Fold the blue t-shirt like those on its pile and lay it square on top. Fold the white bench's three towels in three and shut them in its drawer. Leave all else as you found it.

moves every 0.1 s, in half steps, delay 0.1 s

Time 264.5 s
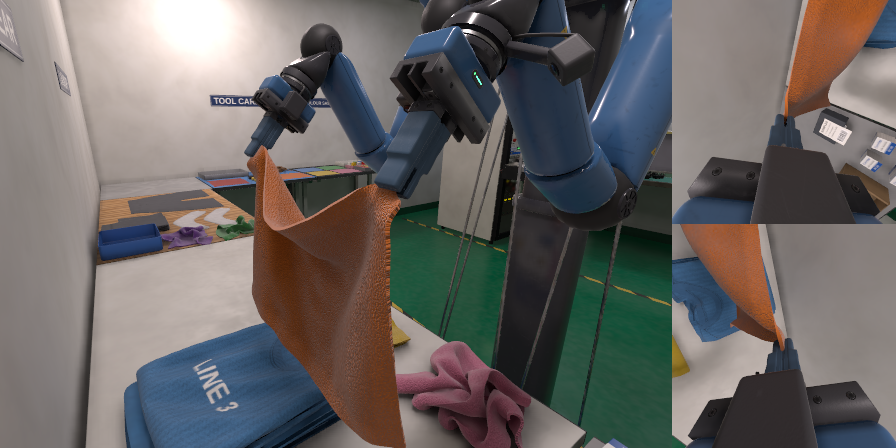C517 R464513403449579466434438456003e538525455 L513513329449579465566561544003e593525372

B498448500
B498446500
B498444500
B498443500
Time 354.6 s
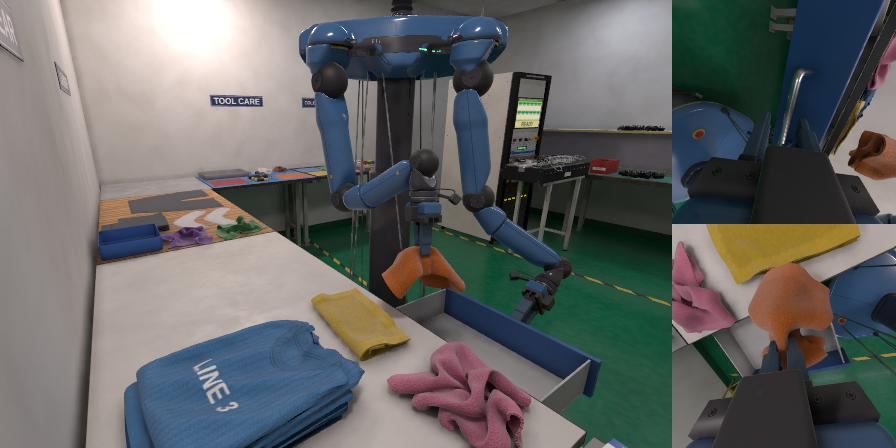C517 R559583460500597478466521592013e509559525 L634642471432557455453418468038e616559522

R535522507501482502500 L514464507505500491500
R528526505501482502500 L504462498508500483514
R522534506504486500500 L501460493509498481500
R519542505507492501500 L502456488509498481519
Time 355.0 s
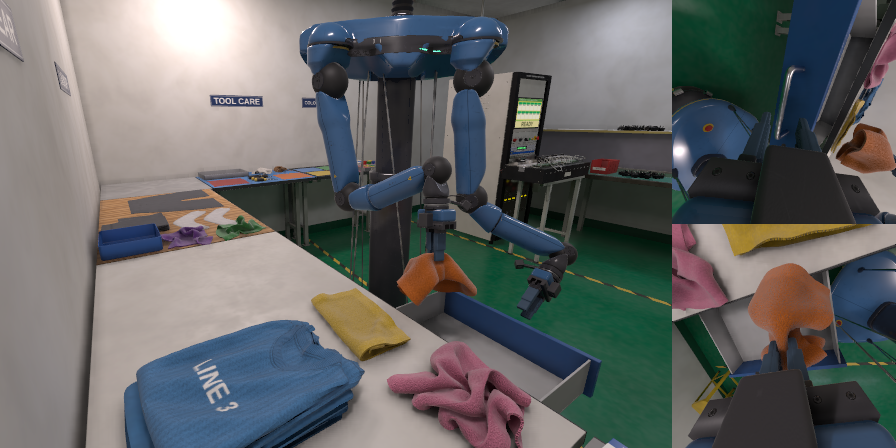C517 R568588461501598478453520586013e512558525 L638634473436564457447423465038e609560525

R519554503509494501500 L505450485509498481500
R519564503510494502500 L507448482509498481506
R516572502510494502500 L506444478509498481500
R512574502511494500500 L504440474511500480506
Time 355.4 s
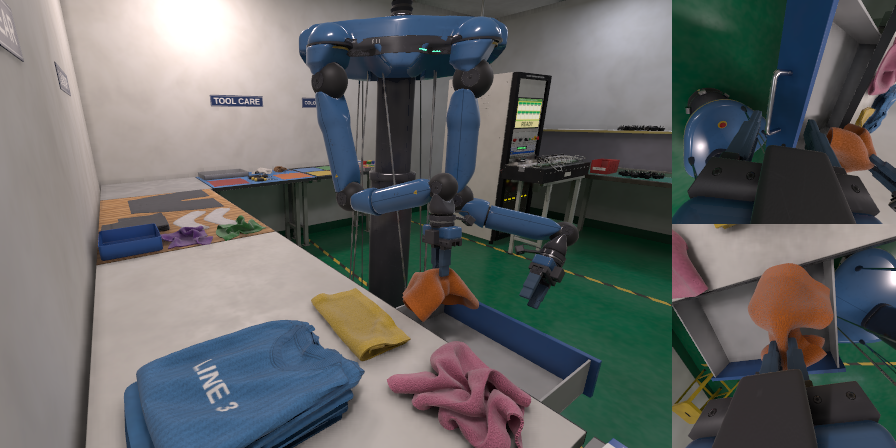C517 R572600462500599485449513585013e513557523 L639623469448576461436435459063e601560529

R507568501511494500500 L502436469511500480500
R505560502509494501500 L501434467509498481505
R501554502507496501500 L500432463509498481500
R498548501504498500500 L499434461507498482500
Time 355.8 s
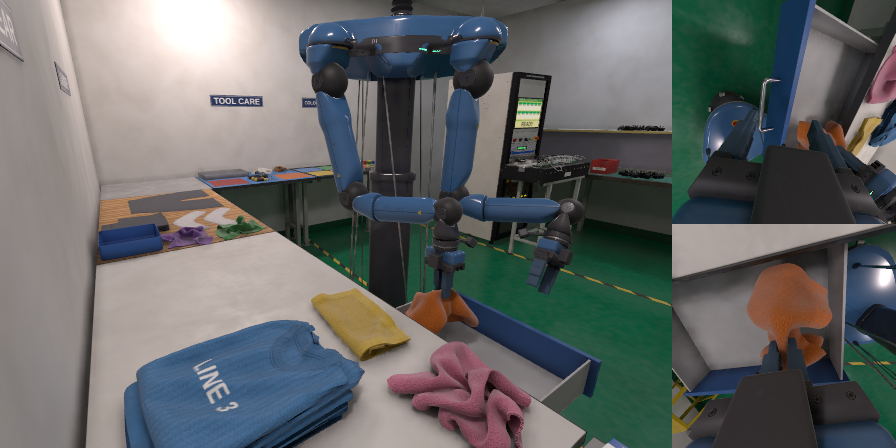C517 R574616462500600492445507583013e515557521 L640609463461586468427450453074e599560531

R498542501504500498500 L498458475504500490500
R499542503504500500500
R499540503
R500536504503498501500
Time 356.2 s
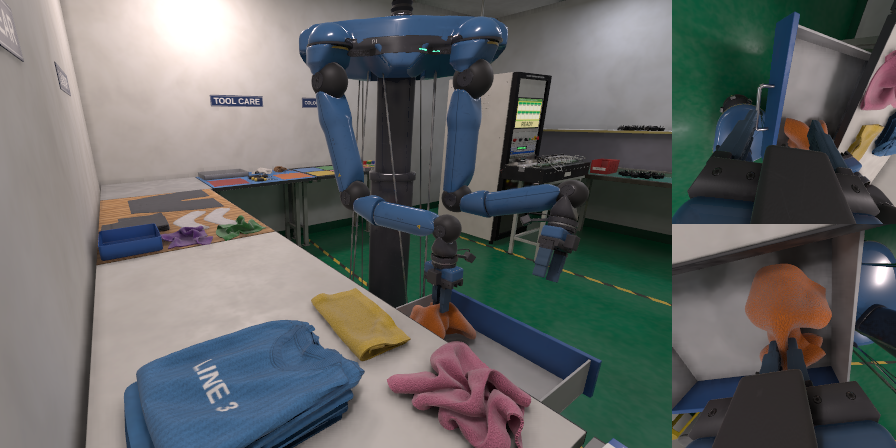C517 R573627462500600496445503583013e516556519 L639599457469591471423459451074e601560530

R498534505504500500500
R496532506504500500500
R494530507
R496524506504500498500
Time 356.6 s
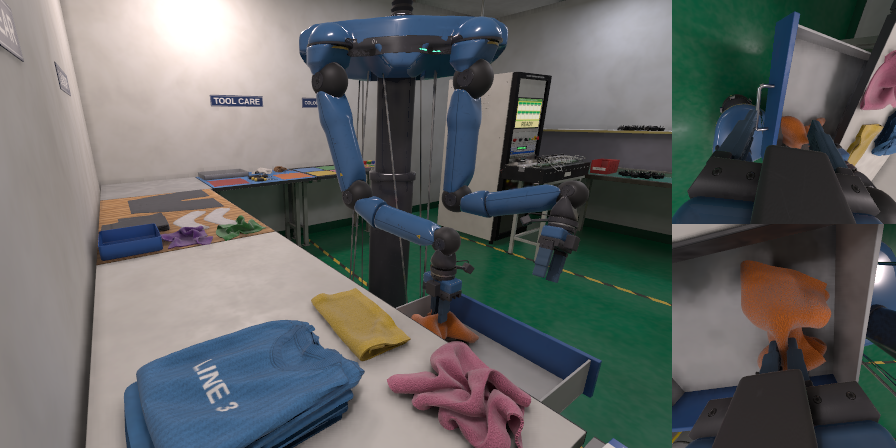C517 R573635463500600499444501583013e518555518 L639600458469591471423458451074e601560530

R498514505
hold
hold
hold
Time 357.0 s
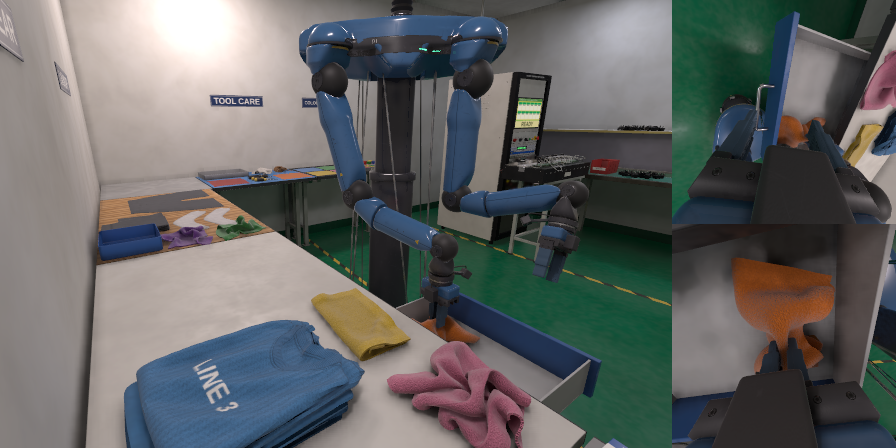C517 R573638464500600500444500583013e518555517 L639600458469591471424458451074e601560530

R498498501501500502500
R493502499
R484510494
R475516493
R475518493
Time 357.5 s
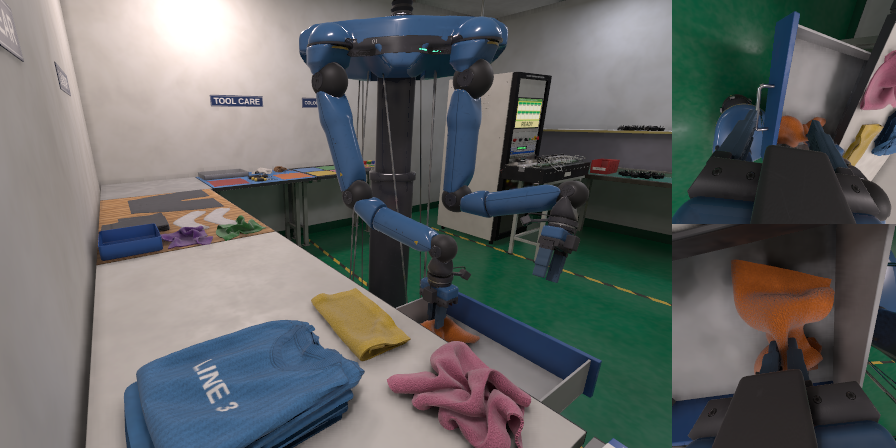C517 R571639464500600500445500583013e517555517 L639600458469591471424458451074e601560530

R479518496
R482516499
R487516499
R489518500
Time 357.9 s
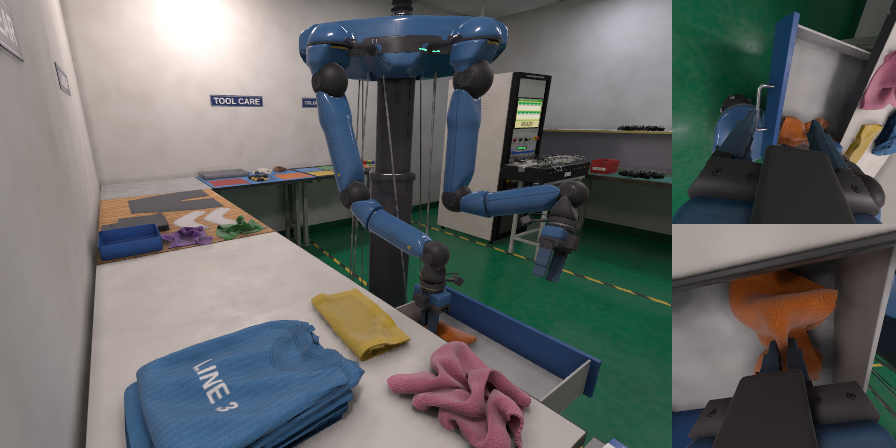C517 R566643463500600500445500583013e516556517 L639600457469591471423458451074e601560530

R489518500
R492518501
R494516501
R494518502
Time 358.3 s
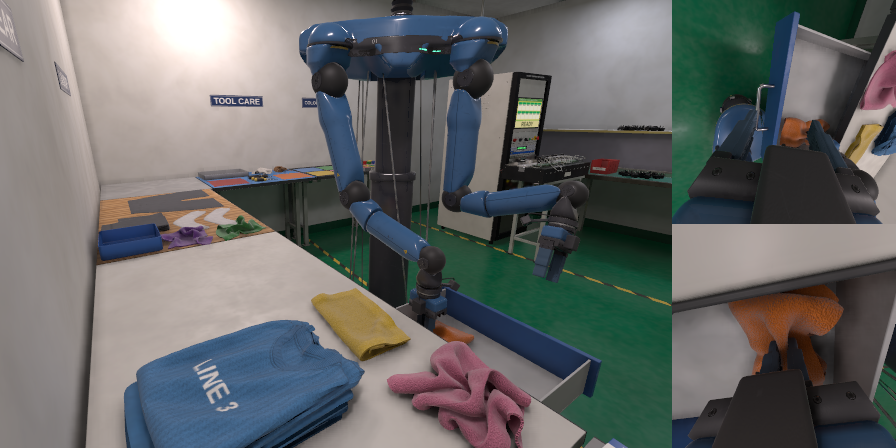C517 R564647462500600500444500583013e516556517 L639600458469591471423458451074e601560530

R494516502500500500510
R495512504500500500509
hold
hold
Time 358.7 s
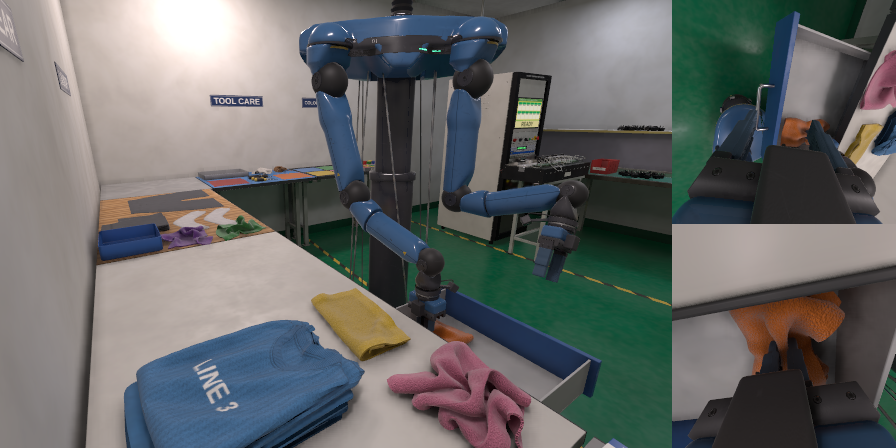C517 R564648462500600499444501583013e516556517 L639599458469590471424458451074e601560530

R496510502
hold
hold
hold
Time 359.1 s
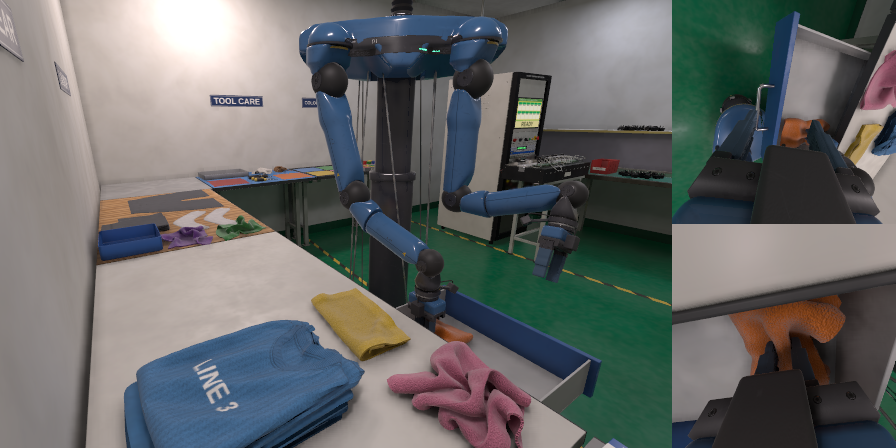C517 R564649463500600499444501583022e516556517 L639600458469590471423458451074e601560530

hold
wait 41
R496508502501500502510
hold
hold
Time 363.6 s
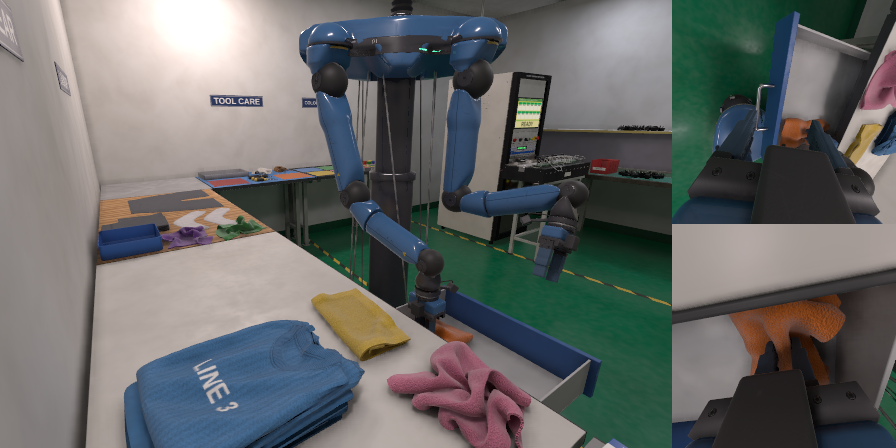C517 R564649462500600500444500583022e516556517 L639599458469590471423458451074e601560530

hold
hold
hold
R497506503500500500510
hold
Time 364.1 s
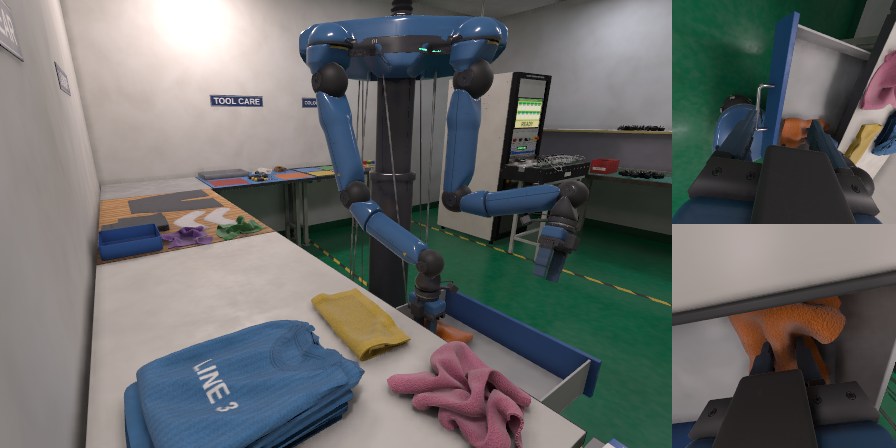C517 R564649462500600500444500583032e516556516 L639599458469590471423458451074e601560530

hold
hold
R498506501501500502510
hold
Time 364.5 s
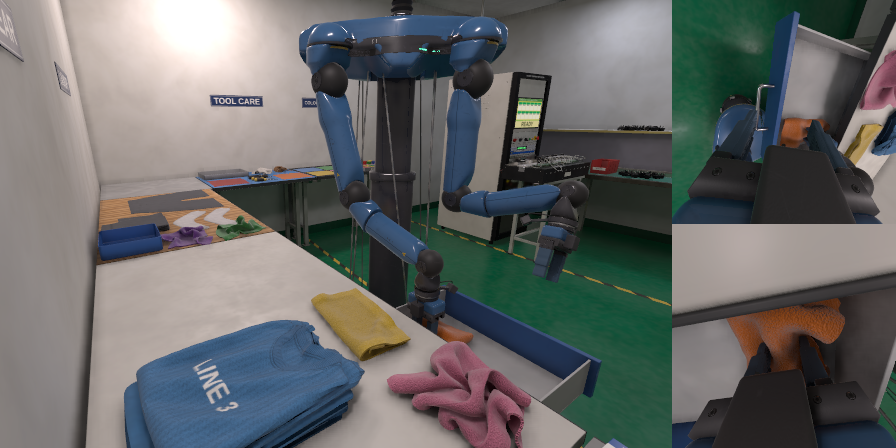C517 R563649463500600500444500583049e516556517 L639599458469591471423458451074e601560530

R500502500
hold
R500502500500500500510
hold
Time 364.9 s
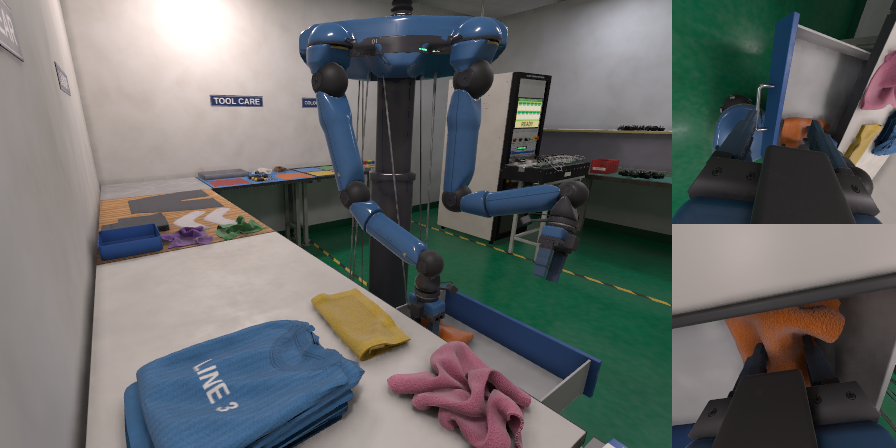C517 R563650463499600500444500583059e516556516 L639600458469591471423458451074e601560530

hold
hold
R500500500500500500510
hold
hold
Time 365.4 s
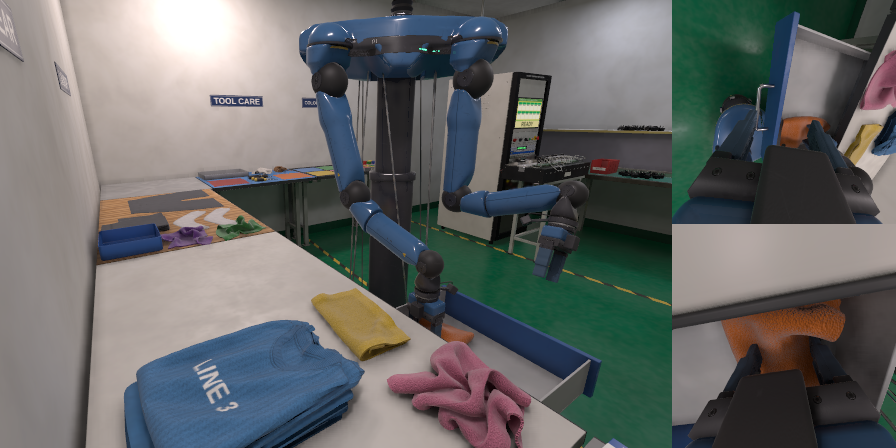C517 R563650463499600500444500583072e516555516 L639600458469591471423458451074e601560530

R500502500
R500502500500500500506
hold
hold
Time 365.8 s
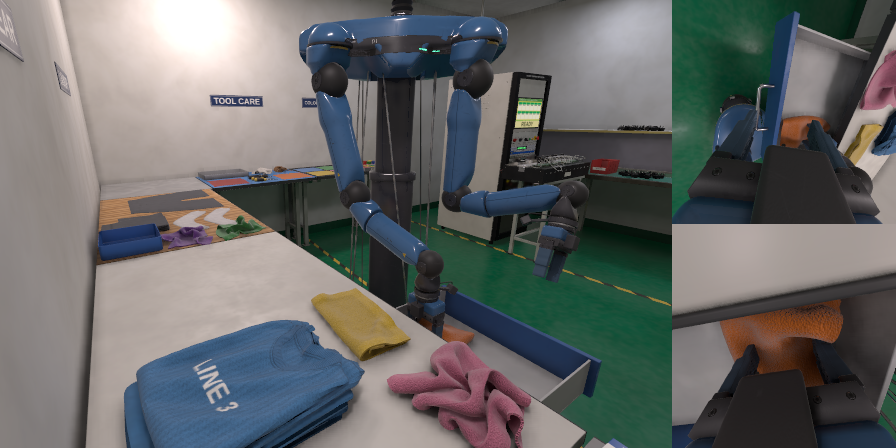C517 R563650463500600500444500583077e516555516 L639600458469591471423458451074e601560530

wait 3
R500494500
R500480500
R500466500
R500456500
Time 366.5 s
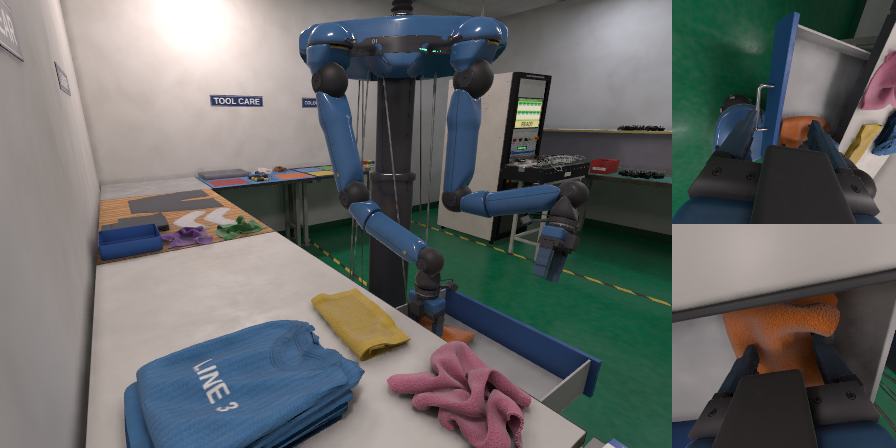C517 R563647463500600500444500583078e515556517 L639600457469591471424458451074e601560530

R502446499
R504438500496500500500
R507426501494500501500
R511412500494500501500
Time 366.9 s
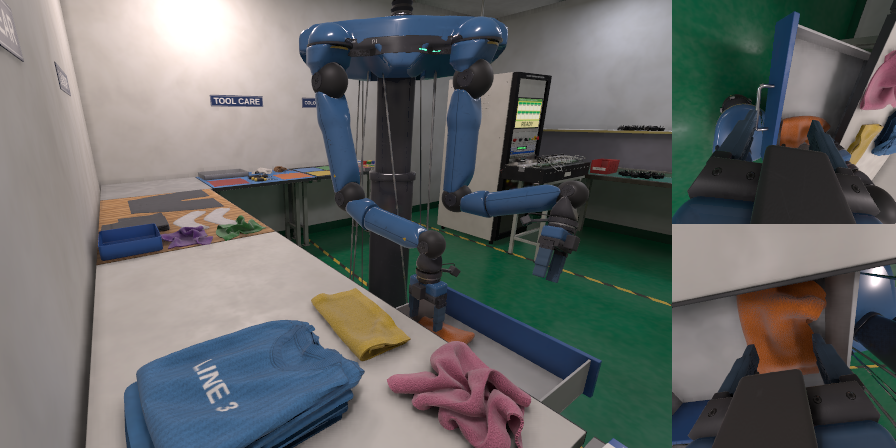C517 R564634463500600498444502583078e512557521 L639600457469591471423458451074e601560530

R510428498
R506466499498500501500
hold
hold
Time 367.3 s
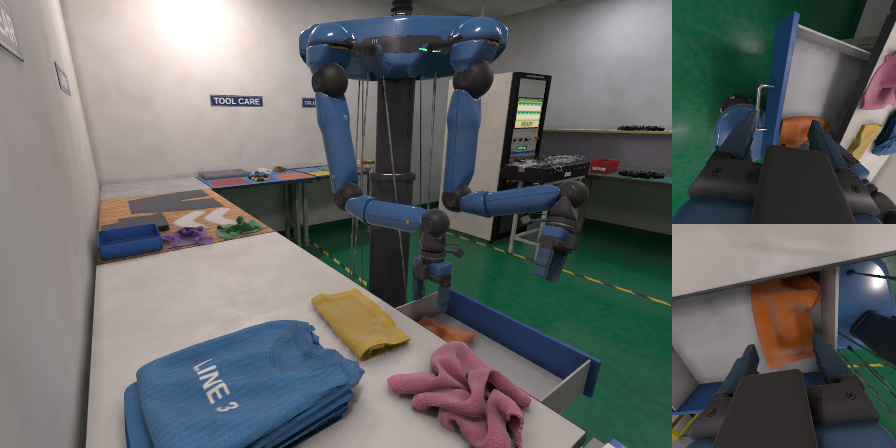C517 R566622463500600495444504583078e511558523 L639600458469591471423458451074e601560530

hold
R521524515502500499500
R543548530504500500500
R548554532504500500500
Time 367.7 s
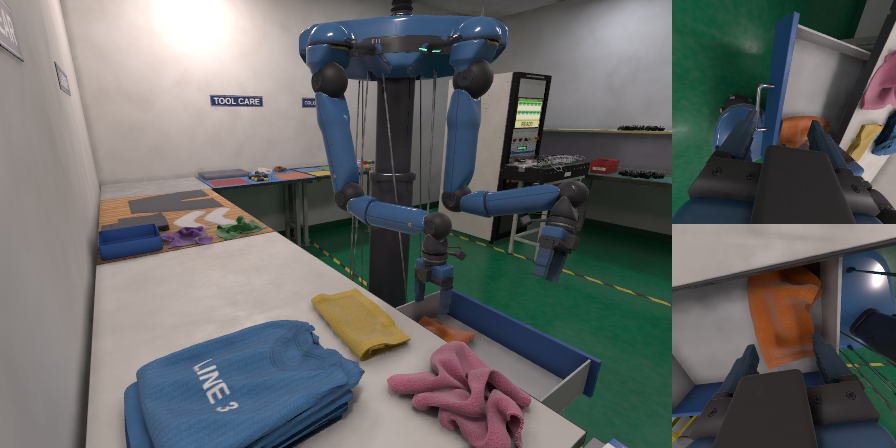C517 R569626465499600496445503583078e512558523 L639599458469591471423458451074e601560530

R542550528504500498500
R531548522504500498500
R520550516504500498500
R514552512
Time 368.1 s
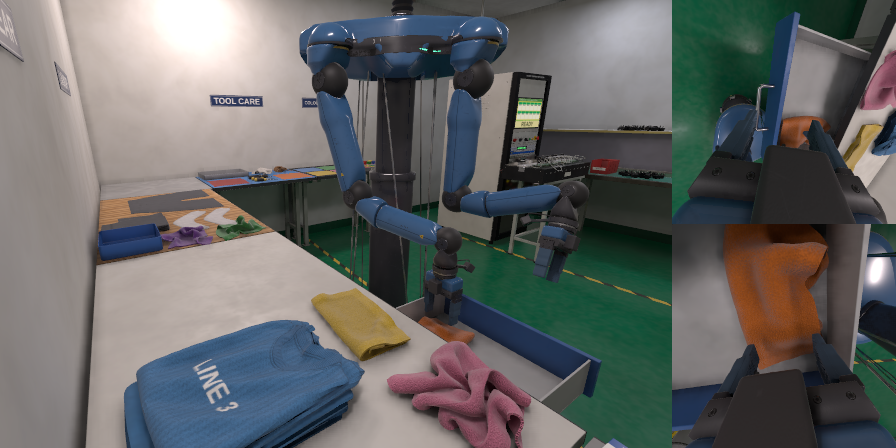C517 R577637470499600499445501583078e518556520 L639600458469591471424458451074e601560530

R508552508502500499500
R507542506
R504526505
R501510502
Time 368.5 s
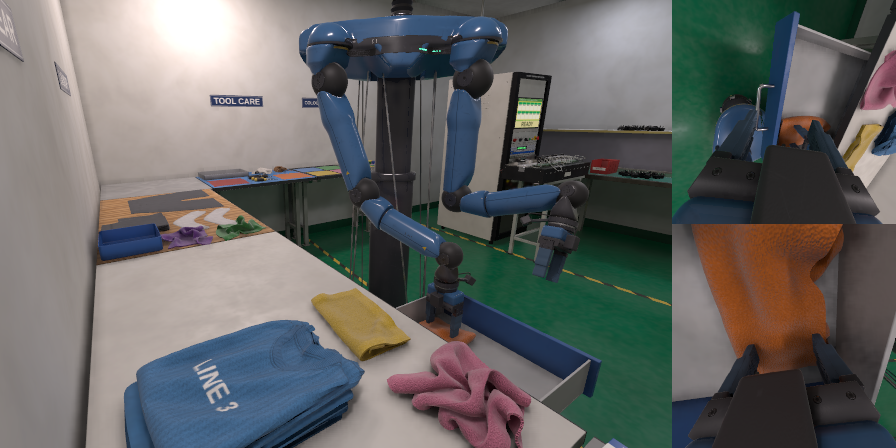C517 R579648472500600500445500583077e523554517 L639600457469591471423458451074e601560530

R500502500
hold
hold
R500504500505500491500
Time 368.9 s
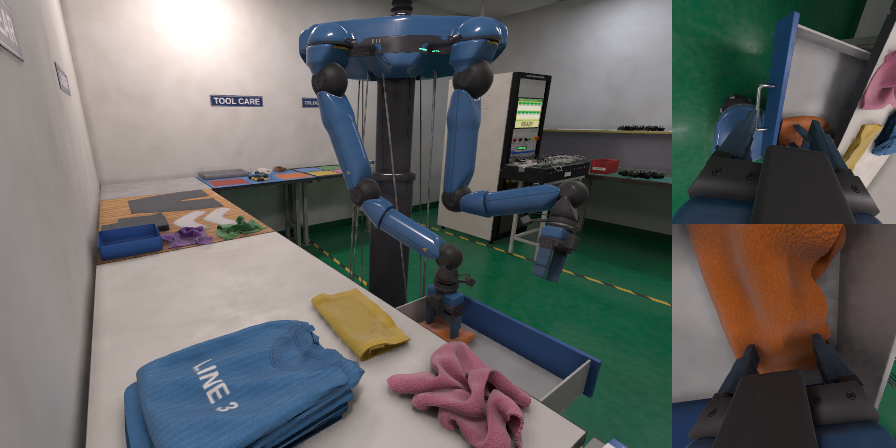C517 R579648472500600500445500583077e524553516 L639600458469591471423458451074e601560530

R498504501510500483500
R496504502511500480500
R499506503512500482500
R504504505509500485500
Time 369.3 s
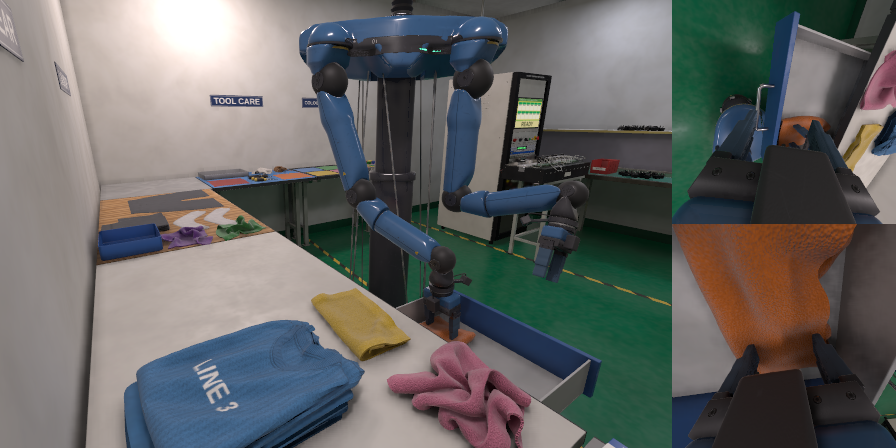C517 R579649472511599508445500583077e520554516 L639600458469591471423458451074e601560530

R510502509508500488500
R518504516506500489500
R526504520506500489500
R528502521506500489500
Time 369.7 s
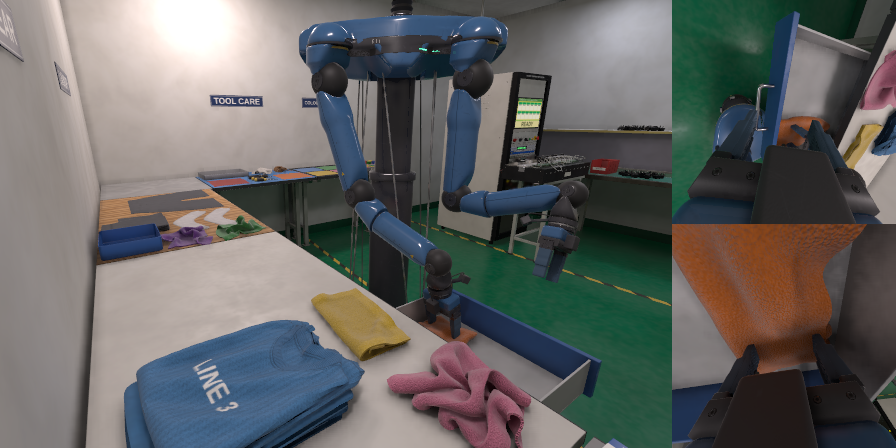C517 R582649474520597513445500583077e519554516 L639600458469591471423458451074e601560530

R526502521506500489500
R520502517508500488500
R515498511506500489500
R506486504503500492500
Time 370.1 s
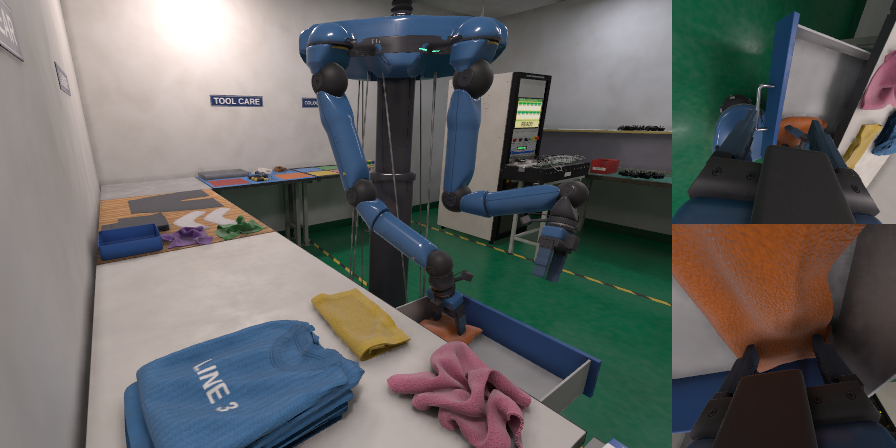C517 R587648478528594519445500583078e521554515 L639600458469591471423458451074e601560530

R497470499
R491452495
R485440491498500501500
R475436482491500508500
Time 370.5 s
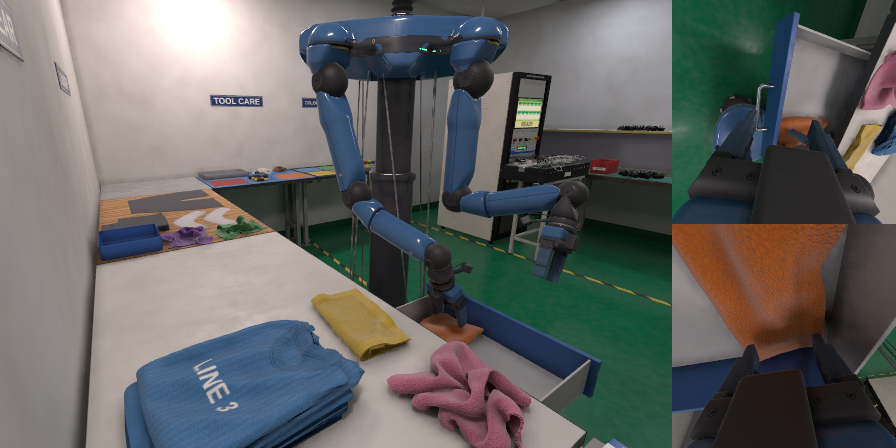C517 R586640477530593519445500583078e517556518 L639600457469591471424458451074e601560530

R465436474482500514500
R453432466481502517500
R447434462481502517500
R463460474488500512500
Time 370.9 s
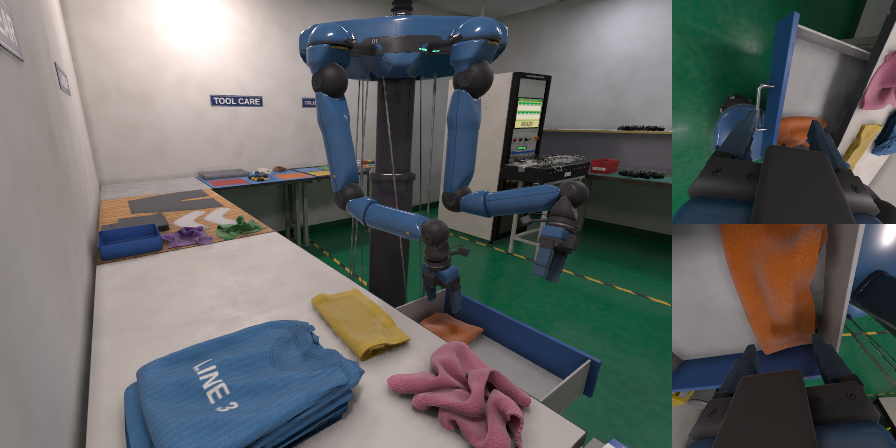C517 R578625471520598507445505583078e511558523 L639600458469590471424458451074e601560530

R485488491
hold
hold
R489502489495500509496
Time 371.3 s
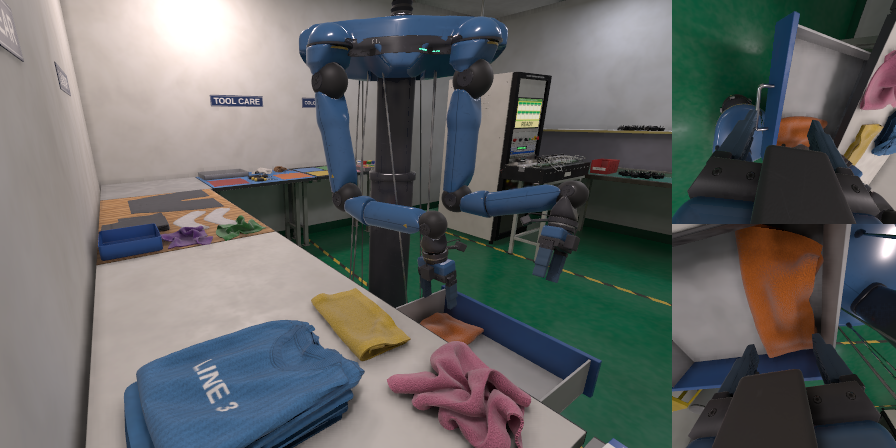C517 R574622469517599504445506583078e510558524 L639600457469591471423458451074e601560530

R476506480489500520491
R472508479489502524500
R472508479489502524494
R473508477489500524500
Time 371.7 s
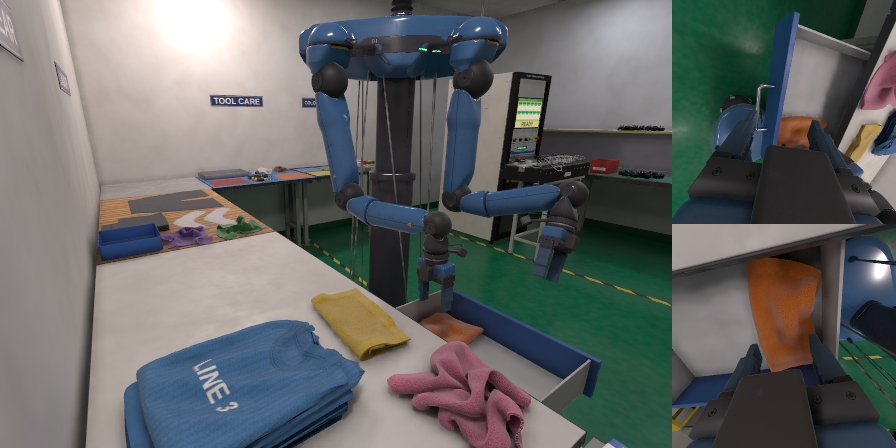C517 R569624465502600497445504583065e511558523 L639600458469591471423458451074e601560530

R472508475489500524495
R471508478489500524500
R474506480488500523500
R485502489493500514500
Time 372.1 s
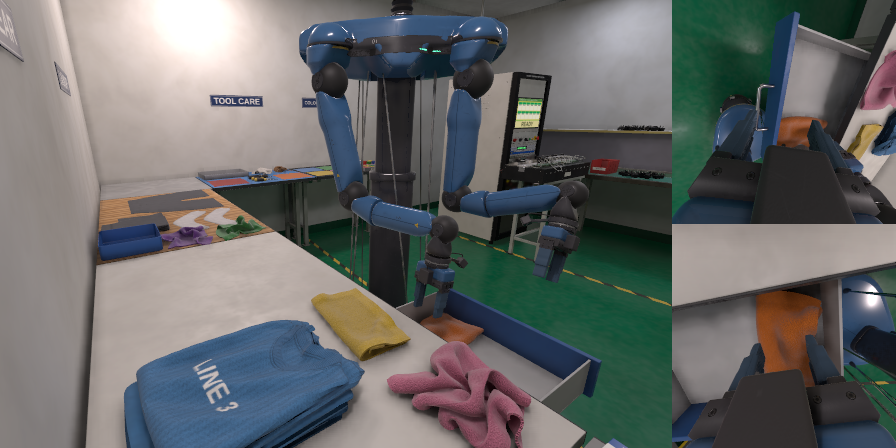C517 R563626460484598489444501583060e515557521 L639600457469591471423458451074e601560530

R494500496
hold
hold
R505524507504500494503
R510548513508500488504
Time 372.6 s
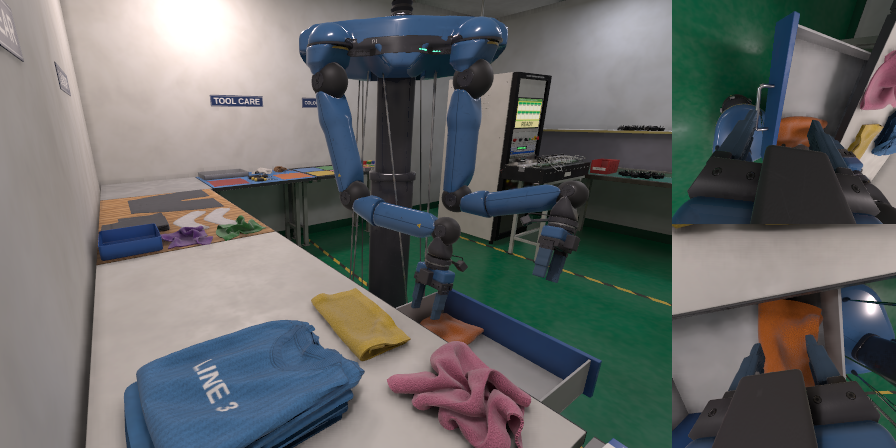C517 R562626459480597487444500583060e516556520 L639600458469591471423458451074e601560530

R511552515509500485500
R512548512509500485500
R511544511509500485500
R509540507507500486500
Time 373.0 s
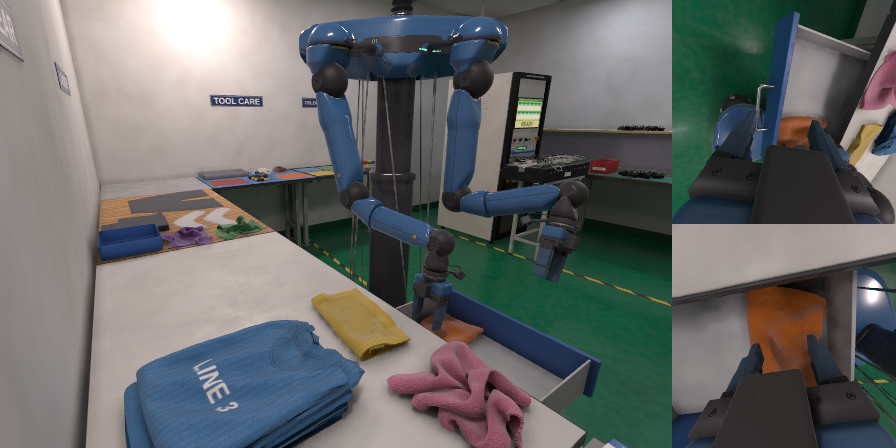C517 R564637462489599493444500583064e516556519 L639600458469591471423458451074e601560530

R507540506506500489500
R506540504506500493503
R505532502504500494500
R506524499502500495500
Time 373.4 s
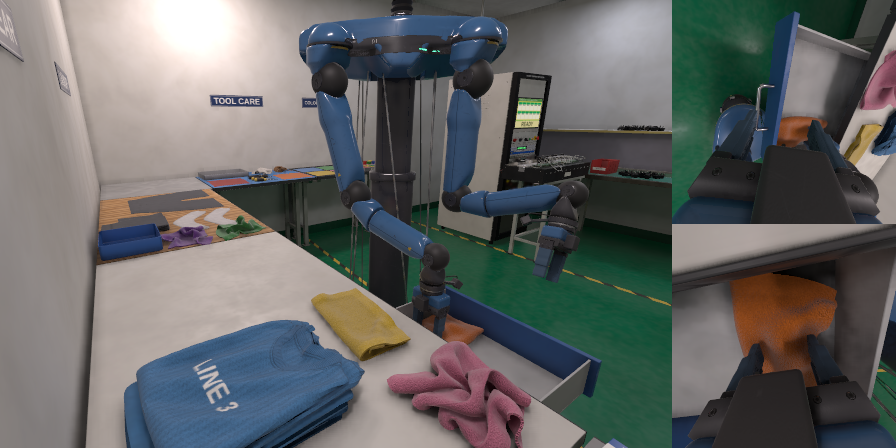C517 R566646463497600498444500583064e517555517 L639600458469591471423458451074e601560530

R509514492501498497500
R515504485501496497500
R519502479500496500500
R522502475500496500504
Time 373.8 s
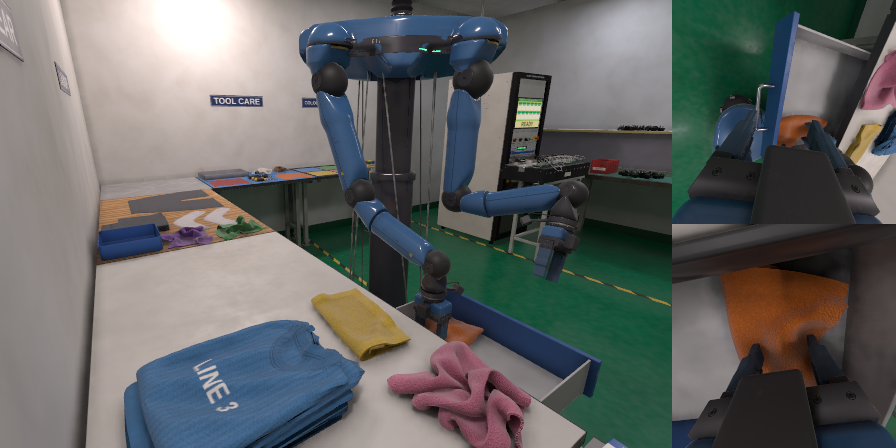C517 R568649461500600500443500582064e520554513 L639599458469591471423458451074e601560530

R520500476500496500500
R513502484500496500500
R501502497
R490500513499502498500
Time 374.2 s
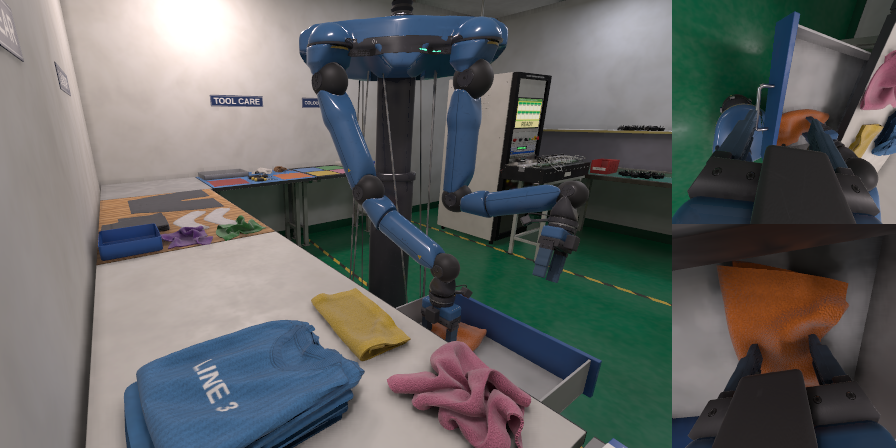C517 R572650456500600500441500580068e526549507 L639600457469591471424458451074e601560530

R482502525
R478502531500502500503
R479502528500504500500
R483500520501504502500
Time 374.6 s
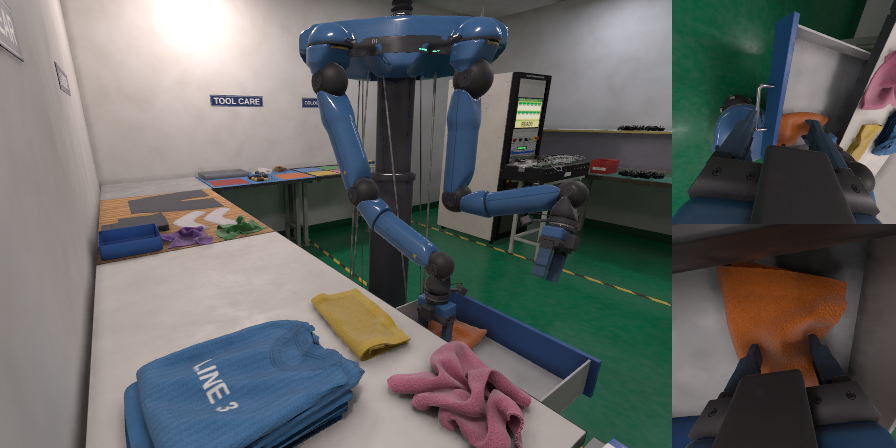C517 R569649460500600500442501581068e521553512 L639600458469591471423458451074e601560530

R489486511498502505500
R496470502496502506500
R499452498494502507500
R499440498495502509500
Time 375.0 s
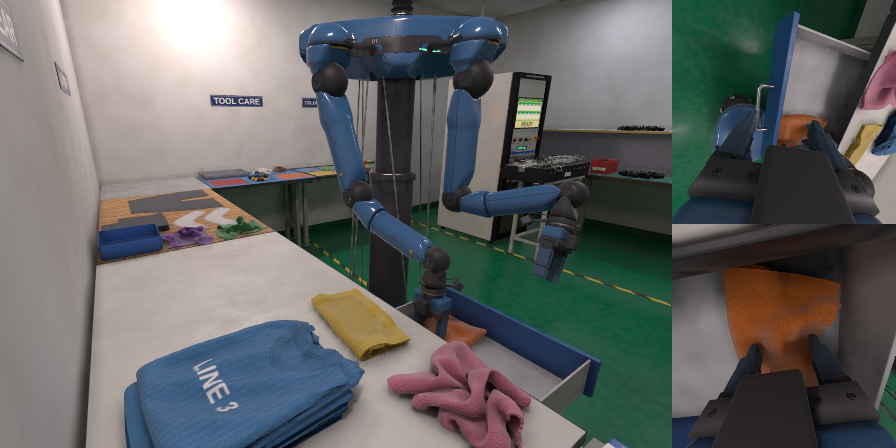C517 R567646463498600498443500582068e517555516 L639600457469591471424458451074e601560530

R496436495493502509500
R493436494493502509500
R491434493494500511500
R491436493494500511500
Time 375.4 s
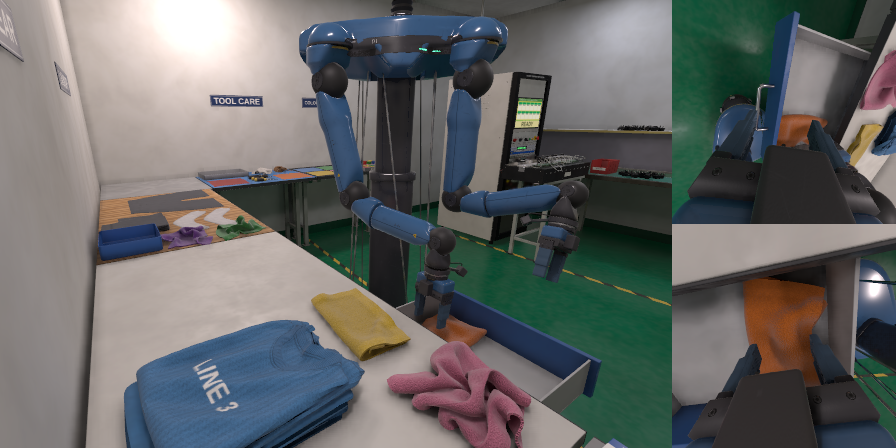C517 R566632462491599493445501583071e515556520 L639600458469591471423458451074e601560530

R494462496497500508500
R497488499
hold
hold
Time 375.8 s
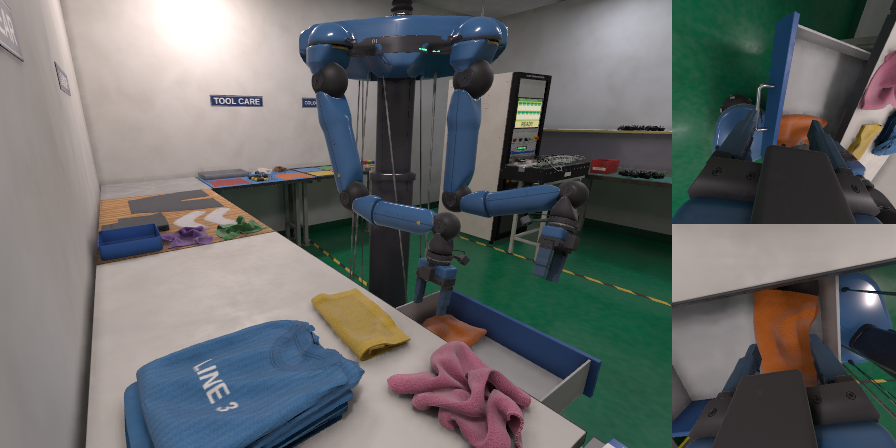C517 R565623461486599491444500583071e515557521 L639600458469591471423458451074e601560530

L485522491506500493500
L471544482514500487500
L467550479515500485500
L472550481515500485497
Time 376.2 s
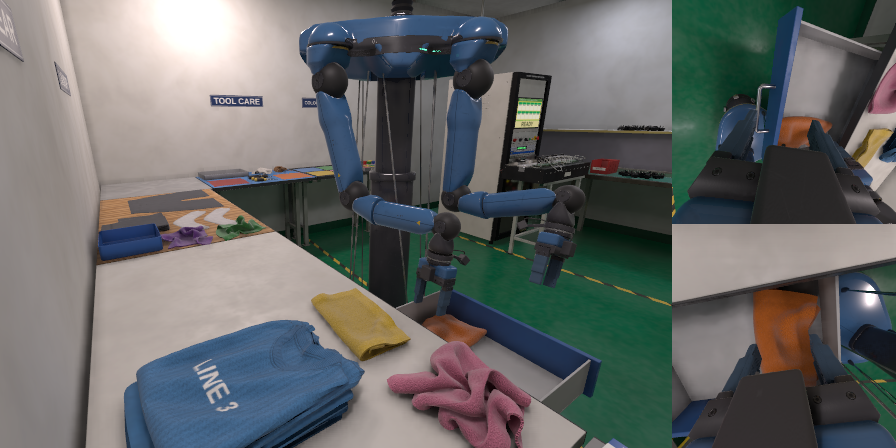C517 R565623461485598491444500583071e515557521 L636605456473593476422465449074e601560531

L476552484515500485500
L481552486515500485500
L487552490516500487500
L491554493514500487500
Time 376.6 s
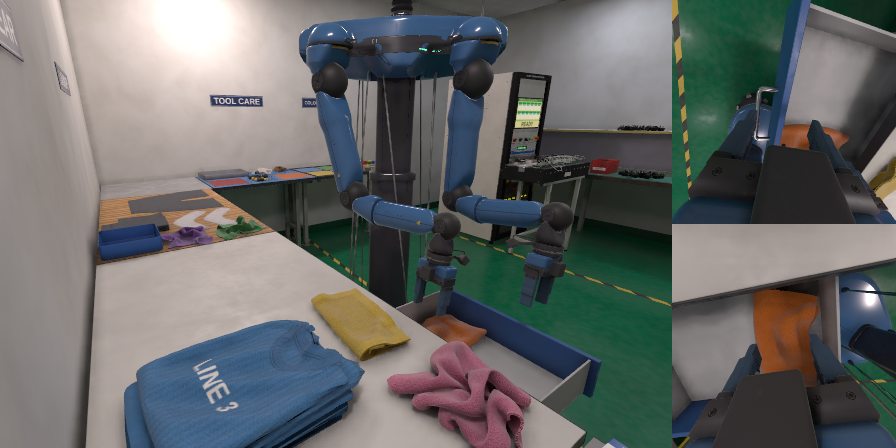C517 R565623461486598491444500583071e515557521 L631616452485598488418481446073e602560530

L492562497512500486500
L497566497508500488500
L499558498506500489500
L500546500507500491500
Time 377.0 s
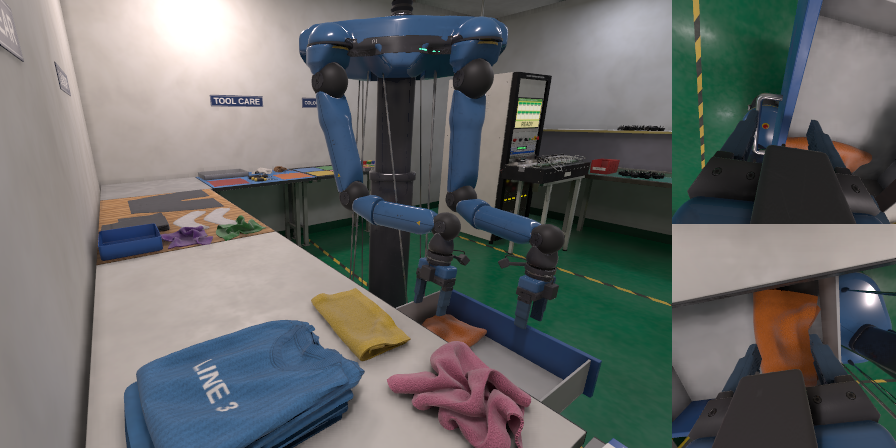C517 R565623461486598491444500583071e515557521 L629630451495600497417494445071e604560526

L504524505504500494500
L513506510
L520500516
L524498516
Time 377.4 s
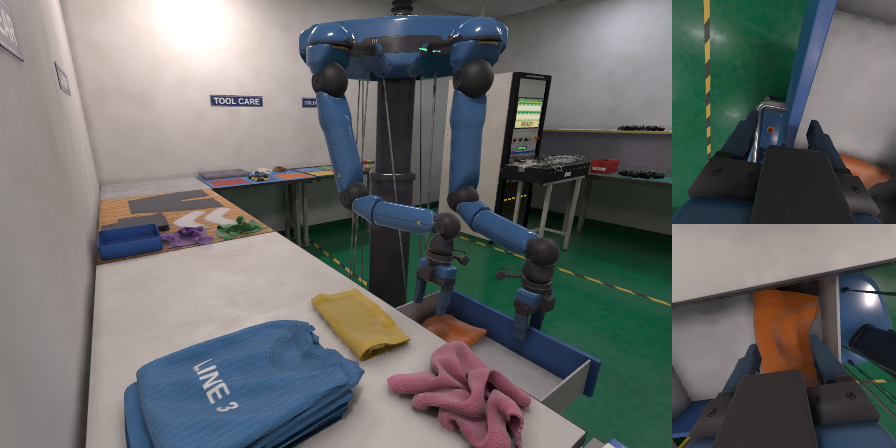C517 R565624461486599491444500583071e515557521 L630637452500600500417500445071e604560525

L521498515
L516498513
L516500513
L520500516
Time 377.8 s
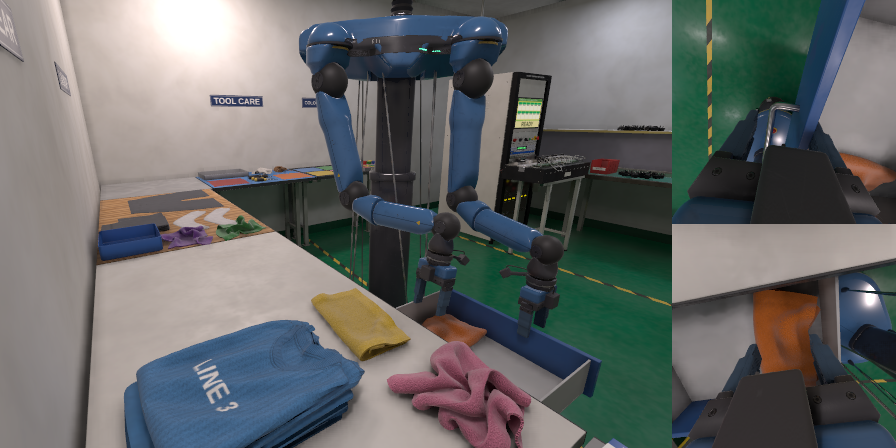C517 R565624461486599491445500583071e515557521 L634636454500600500417499445072e604560526

L520502516
L520502516
L519500514
L516500513
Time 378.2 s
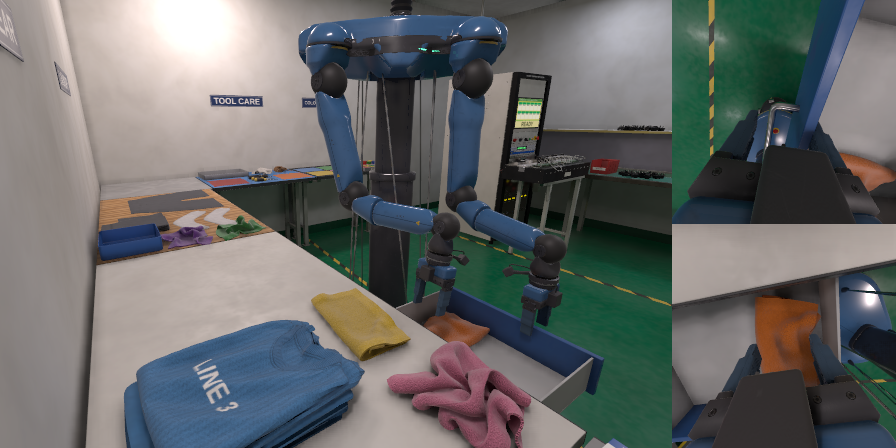C517 R564623461486599491445500583071e515557521 L637636456500600500417499445072e604560527

hold
hold
hold
R524518501499500494496 L501488502
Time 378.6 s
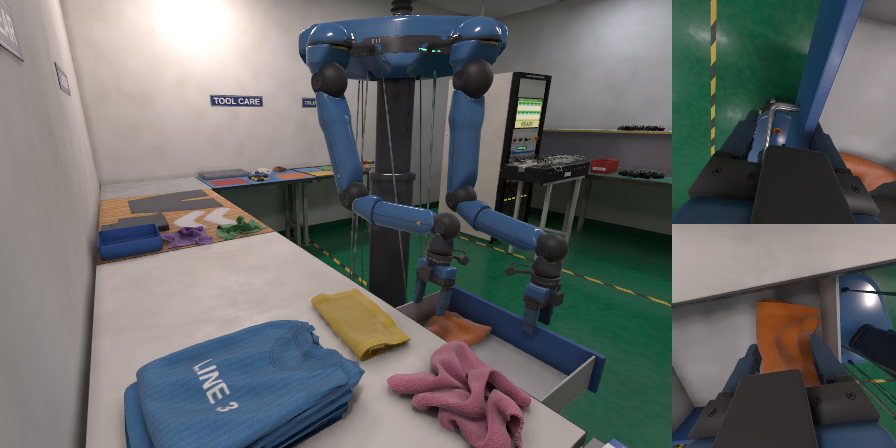C517 R565624461486599491444500583071e515557521 L639636457500600500417500445072e604560527

R546536500502500488493 L495476498500500500496
R551542502505500487500 L493464494495500504500
R546540502505500487500 L492460492491500508495
R539538501505500485497 L495456489490500507500
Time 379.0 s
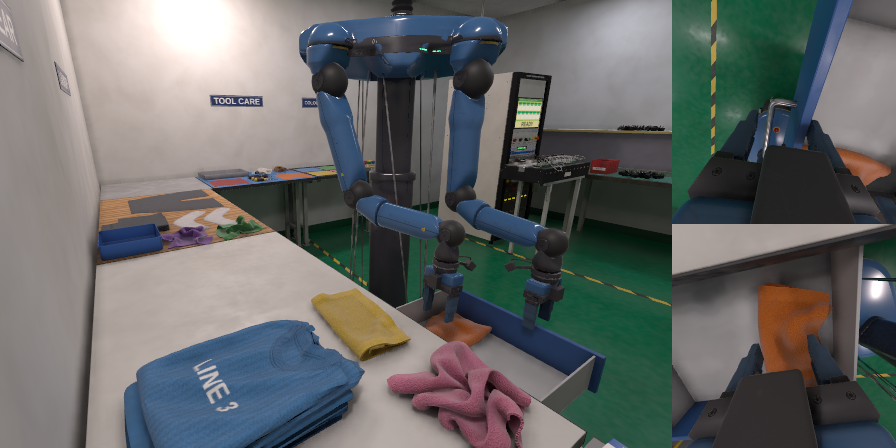C517 R573630461492599492445502583064e519555518 L638632457499600498417498445071e603560528

R533536501505498485494 L498450486490500507500
R524534501503498486500 L501446482489500509500
R516532502503500488500 L503442481489500509497
R510532502505500491500 L506436478490500507500
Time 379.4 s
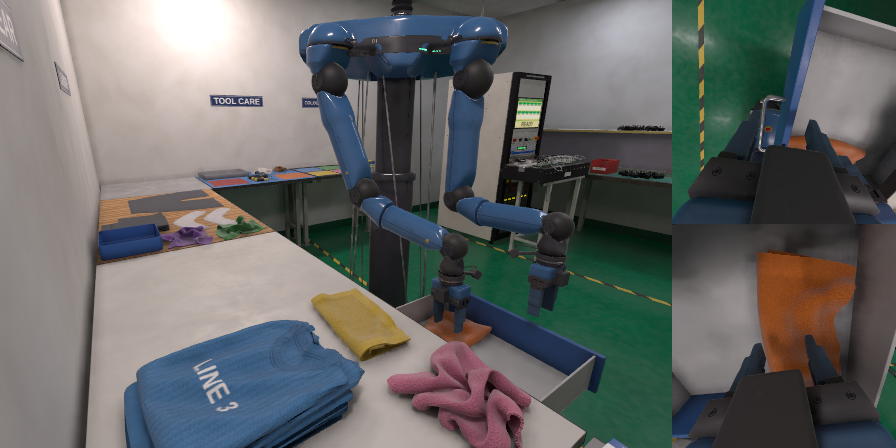C517 R580639461503600495444505583058e523553514 L638621454493599490417488445066e603560529

R505530502 L510432476490500507500
R503528501502500499500 L511426474489500509500
R503526503504500498500 L511428476491500508500
R503526501 L509454485495500504500
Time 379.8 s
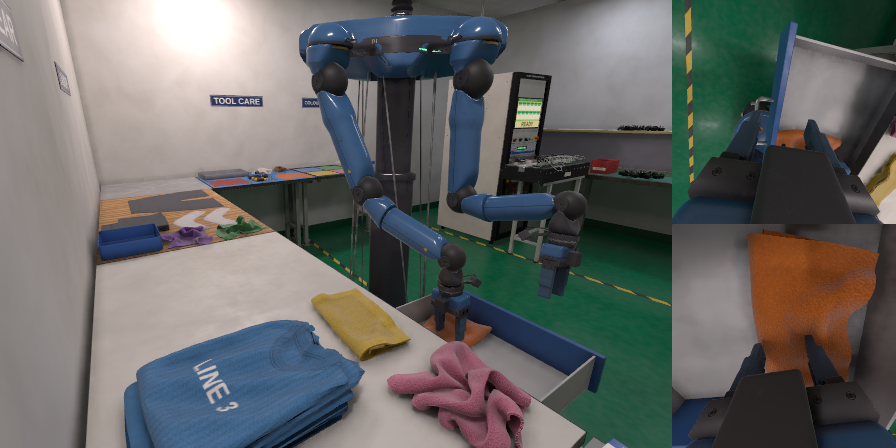C517 R581646461506600498444505583058e526551511 L640605448487597481418479447063e605560526

R502522499502500499500 L503486497499500503497
R500512500
L500500500
hold
